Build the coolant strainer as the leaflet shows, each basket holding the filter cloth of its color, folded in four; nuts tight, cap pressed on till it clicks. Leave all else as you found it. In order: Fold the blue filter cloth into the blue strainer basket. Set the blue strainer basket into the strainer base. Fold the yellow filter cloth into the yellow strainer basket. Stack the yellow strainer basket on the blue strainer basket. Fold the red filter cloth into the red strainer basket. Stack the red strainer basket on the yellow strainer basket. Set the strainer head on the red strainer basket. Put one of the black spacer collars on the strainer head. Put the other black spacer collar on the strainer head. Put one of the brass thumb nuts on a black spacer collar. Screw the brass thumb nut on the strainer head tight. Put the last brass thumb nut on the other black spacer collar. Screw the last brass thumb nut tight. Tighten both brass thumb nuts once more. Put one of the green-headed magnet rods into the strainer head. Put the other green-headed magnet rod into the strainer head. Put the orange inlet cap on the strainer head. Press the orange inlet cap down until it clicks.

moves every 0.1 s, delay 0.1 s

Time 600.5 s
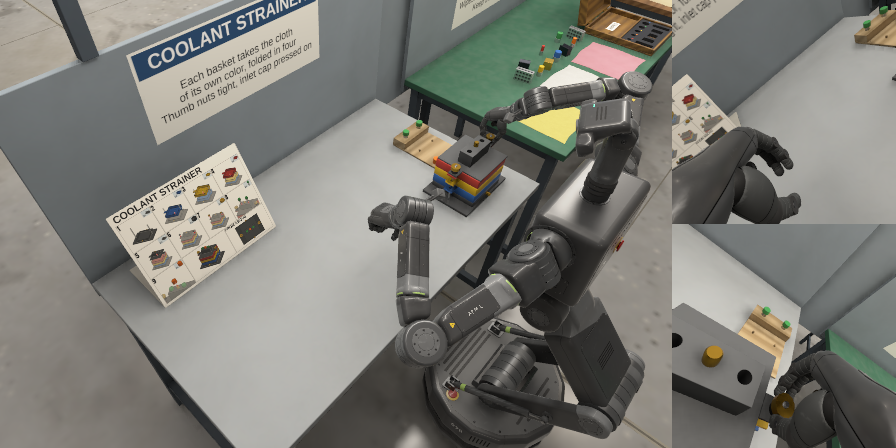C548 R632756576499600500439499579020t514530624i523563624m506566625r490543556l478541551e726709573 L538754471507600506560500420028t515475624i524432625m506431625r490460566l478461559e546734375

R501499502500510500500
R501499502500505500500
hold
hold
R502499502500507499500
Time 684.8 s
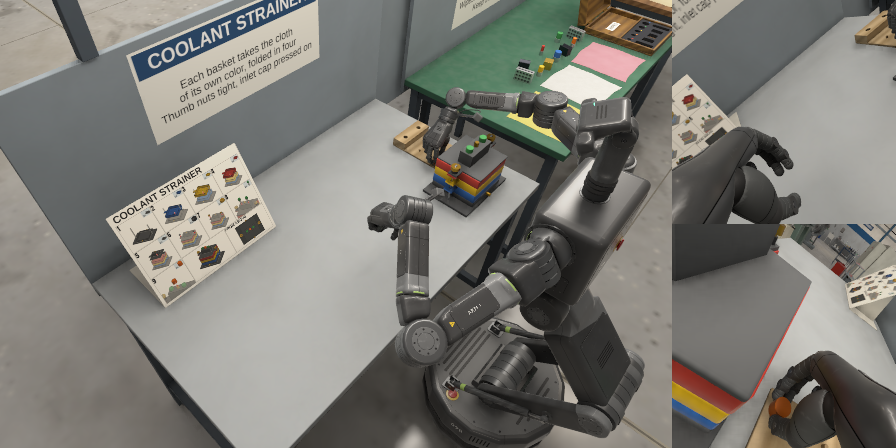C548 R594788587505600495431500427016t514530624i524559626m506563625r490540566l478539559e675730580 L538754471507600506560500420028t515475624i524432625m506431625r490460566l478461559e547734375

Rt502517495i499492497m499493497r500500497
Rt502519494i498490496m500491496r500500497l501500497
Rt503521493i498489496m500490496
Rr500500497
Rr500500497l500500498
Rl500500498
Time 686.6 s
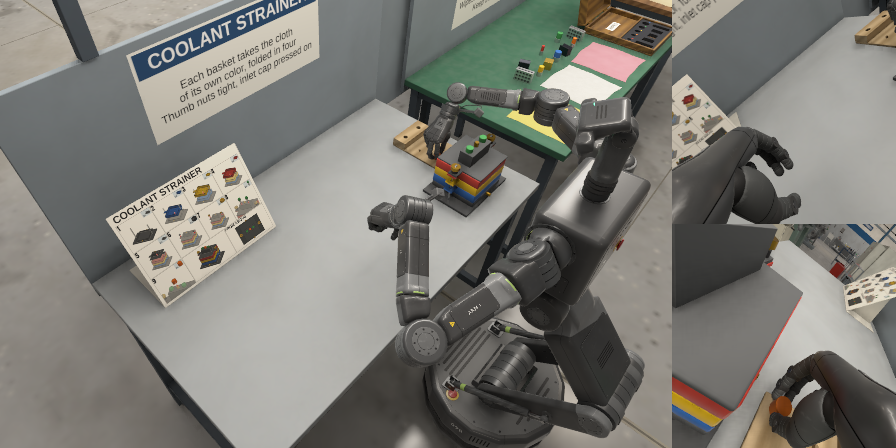C548 R594783587505600495431500427014t515531624i524558625m506562625r490542556l478541551e675728580 L538754471507600506560500420028t515475624i524432625m506431625r490460566l478461559e547733375

R500473500
R500469500e500484500
R500465500e501481499
R501463500
R501464500
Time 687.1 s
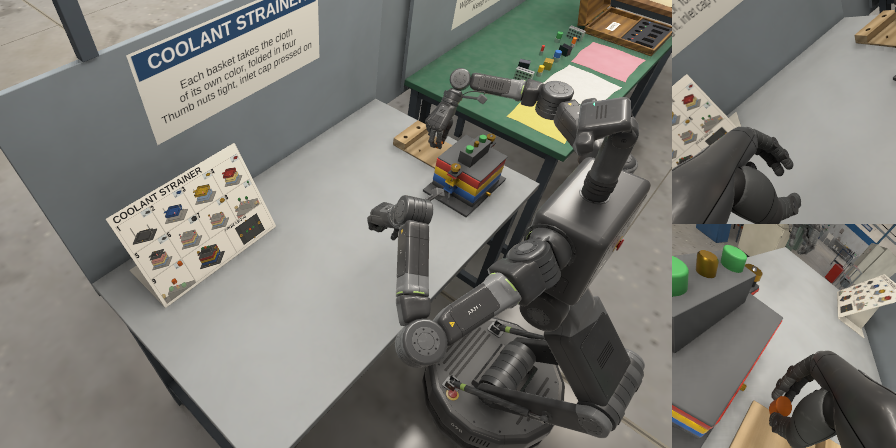C548 R593769587505600495431500427014t515531624i524558625m506562625r490542556l478541551e676721580 L538754471507600506560500420028t515475624i524432625m506431625r490460566l478461559e547734375

R501468500
R501480500
R501491500
hold
hold
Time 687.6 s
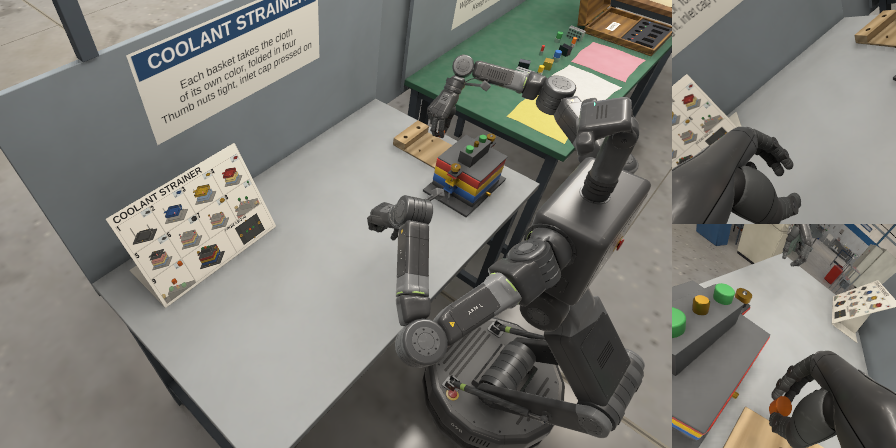C548 R593758587505600495431500427014t515531624i524558625m506562625r490542556l478541551e675717580 L538754471507600506560500420028t515475624i524432625m506431625r490460566l478461559e547733375

hold
R501490499500504500500
R501481499500508500500
R502474499501510501500
R502476498501510500500e511485500
R502477497500511500500
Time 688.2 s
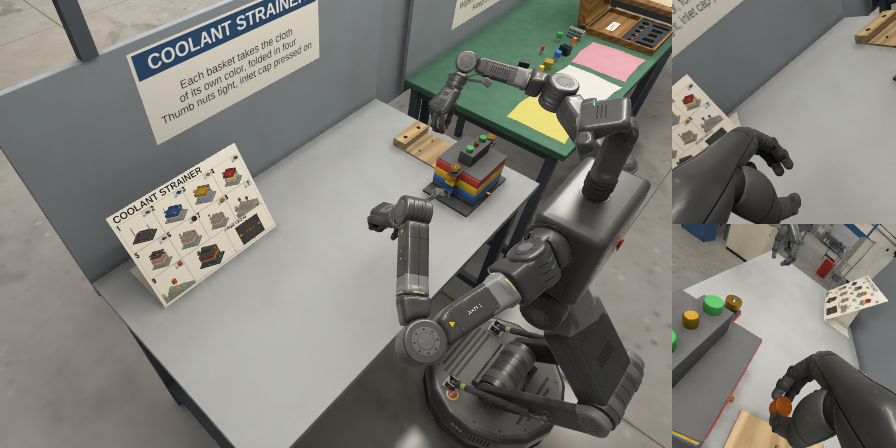C548 R593753587505600495425500433014t515531624i524558625m506562625r490542556l478541551e677714580 L538754471507600506560500420028t515475624i524432625m506431625r490460566l478461559e547733375

R502479497499512500500
R502481497500513501500
R503483496500513500500
R504485494500514500500i497489496r500501499
R505485492500514500500
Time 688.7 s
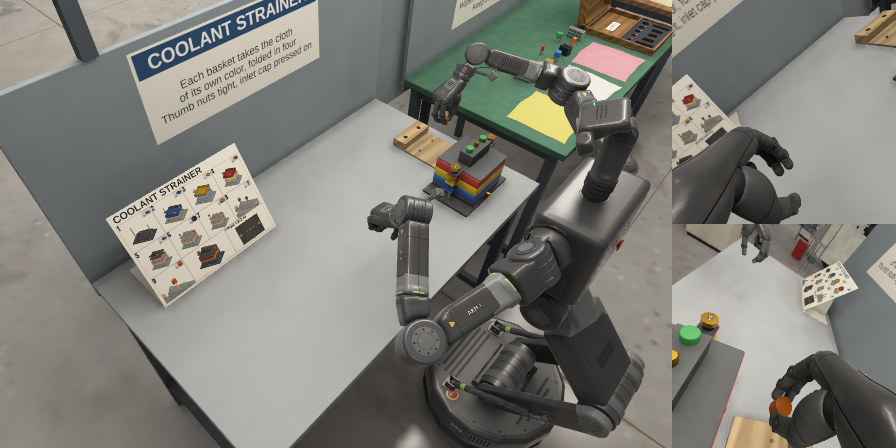C548 R594743586503600494413500450014t515531624i524558625m506562625r490542556l478541551e683708580 L538754471507600506560500420028t515475624i524432625m506431625r490460566l478461559e547734375

R506485491500516501500
R507486489500516500500
R509487487500516500500
R509488486500517500500e520488497
R510491485500518500500e521487496
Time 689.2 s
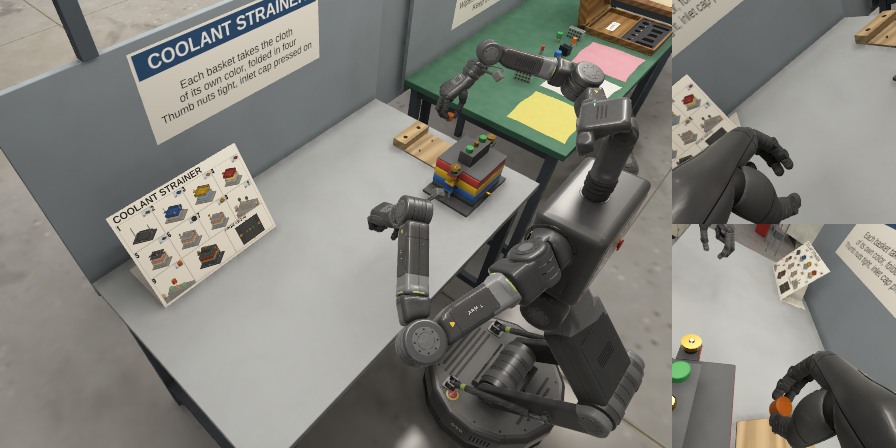C548 R596737581502600493403500474014t515531624i524558625m506562625r490543556l478541551e692705580 L538754471507600506560500420028t515475624i524432625m506431625r490460566l478461559e547734375

R510493485500517500500t503524491i497487495m500489495
R511496485499517500500t503521493i498488496m500490496
R511497486499517500500t503524491i498487495m500489495
R511498486500517500500t504527490i498485494m499488495
R511499486500517500500t504530488i497484493m499486494
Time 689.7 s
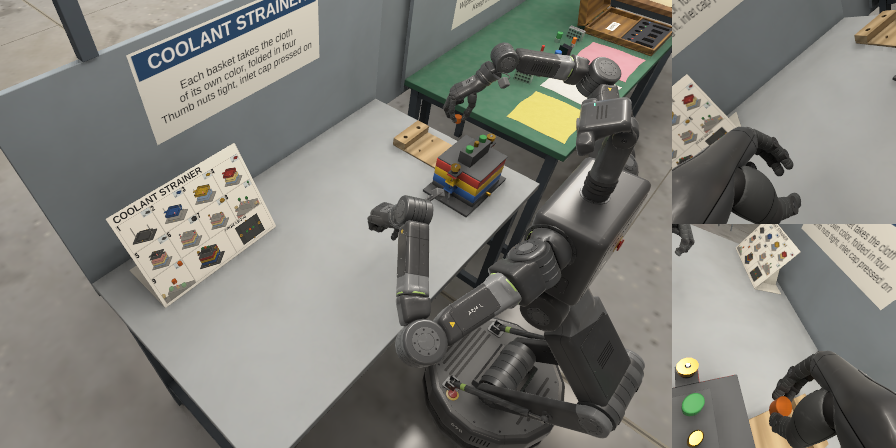C548 R601734574499600493400500504014t515531624i524558625m507562625r490543556l478541551e702700578 L538754471507600506560500420028t515475624i524432625m506431625r490460566l478461559e547734375

R511499486500516500500
R512499486500515500500
R512499487500514500500
R512499487500514500500
R511499487500513500500t504523492i497488496m499490496
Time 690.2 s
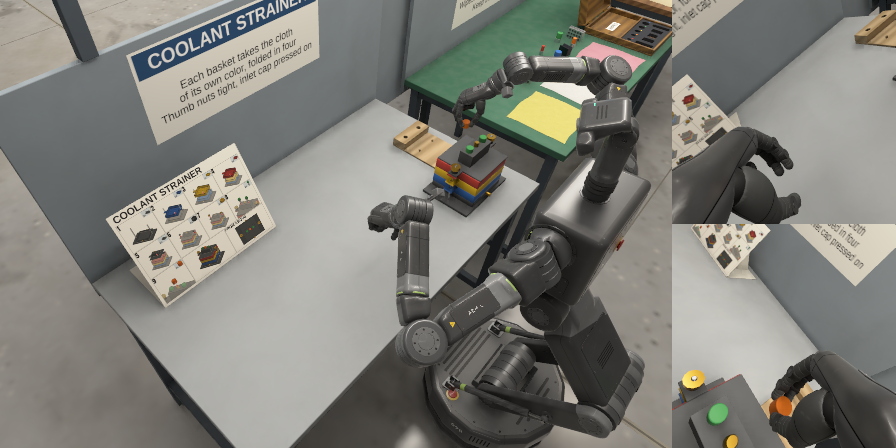C548 R606734567497600494405499530013t515532624i525557625m507562625r490543556l478541551e708698576 L538754471507600506560500420028t515475624i524432625m506431625r490460566l478461559e547734375

R511499487500512500500t503521493i497489496e506492496
R512502487499512499500
R513505487499511499500
R513508487500511500500
R512510488500510500500
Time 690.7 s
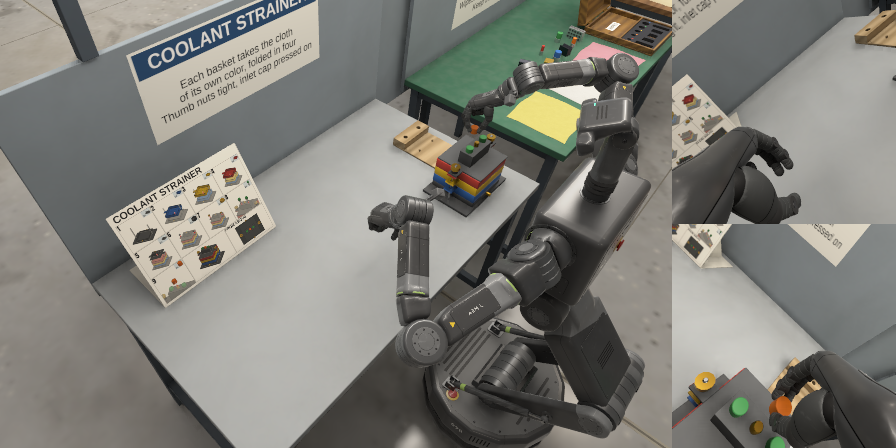C548 R612735561497600494413500550014t515531624i524558626m507562625r490543556l478541551e710695575 L538754471507600506560500420028t515475624i524432625m506431625r490460566l478461559e547734375

R508507492
R504503497500502500500
hold
hold
hold
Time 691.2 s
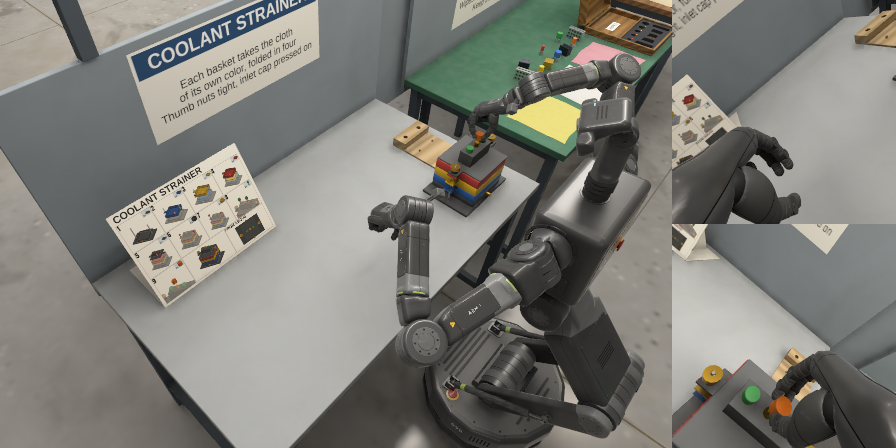C548 R615738557495600494418499558014t515531624i524558626m507562625r490543556l478541551e711695574 L538754471507600506560500420028t515475624i524432625m506431625r490460566l478461559e547734375

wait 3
R500500501
hold
hold
R500499500
hold
R500500500
R500502500
R500504500
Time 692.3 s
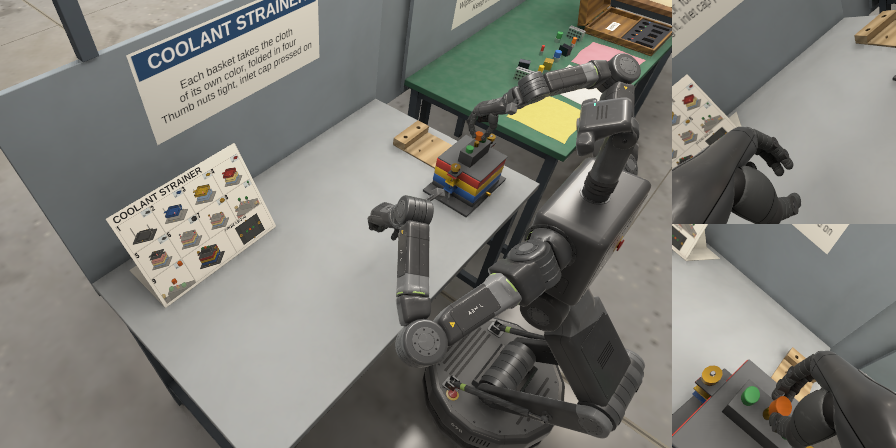C548 R615738557496600495418500558014t515531624i524558626m507562625r490543556l478541551e711695574 L538754471507600506560500420028t515475624i524432625m506431625r490460566l478461559e547734375

R500505500
R500505500
R500505500
R501504501
R501503501
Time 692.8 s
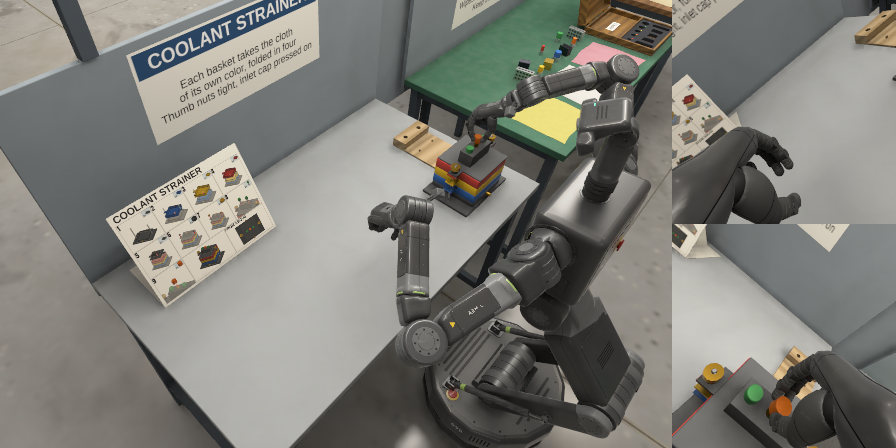C548 R614740557496600495418500558014t515531624i524558626m507562625r490543556l478541551e711696575 L538754471507600506560500420028t515475624i524432625m506431625r490460566l478461559e547734375

R501502500
R500502500
R500502500
R500503500
R501503500
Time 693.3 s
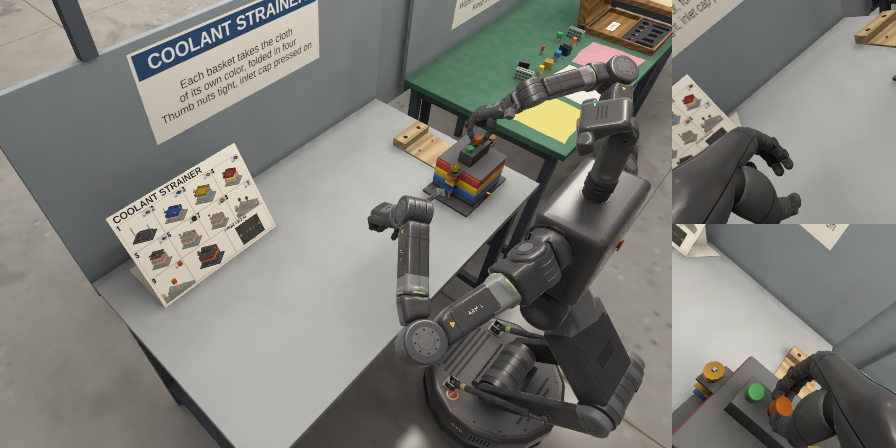C548 R614742557496600494418500558014t515531624i524558626m507562625r490543556l478541551e711697575 L538754471507600506560500420028t515475624i524432625m506431625r490460566l478461559e547734375

R501502500
R501501500
hold
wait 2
R500501501
R500502501
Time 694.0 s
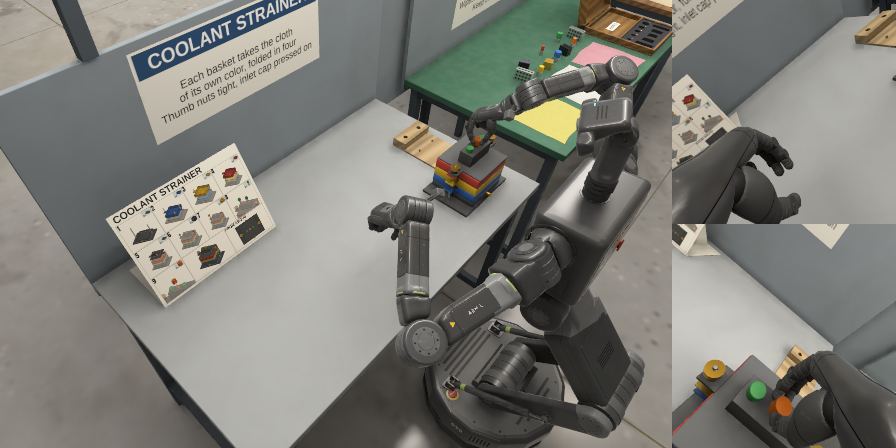C548 R614743557496600494418500558014t515531624i524558626m507562625r490543556l478541551e711697575 L538754471507600506560500420028t515475624i524432625m506431625r490460566l478461559e547734375

R500503500
R501503500
R501504500
R501503500
R500502500
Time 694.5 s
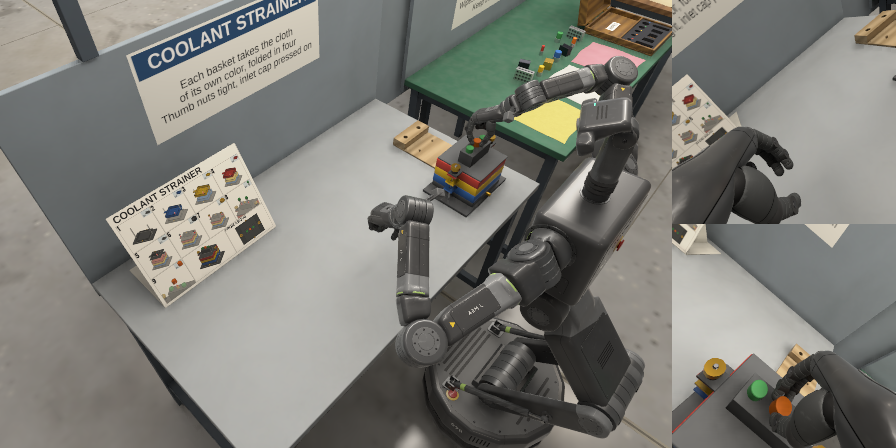C548 R614745557496600494418500558014t515531624i524558626m507562625r490543556l478541551e711698575 L538754471507600506560500420028t515475624i524432625m506431625r490460566l478461559e547734375

hold
hold
R500502500t504526490i497486494m499489495
R500503500t505529488i497485493m499487494
Rt505530487i497484493
